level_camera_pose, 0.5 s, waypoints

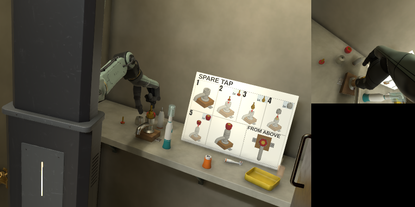R 33 635 1592, 19 98 -5, 64 -9 76, 35, tips 19 18 149, 20 93 150, 8 52 90, -13 49 79. Camera 758, 4 36 93, 99 -11 0
R508659648519598495564491576035t500500500i500500500m500500500r500500500

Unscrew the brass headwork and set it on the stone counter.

R513656641502600500584499555035i499500500r500500499
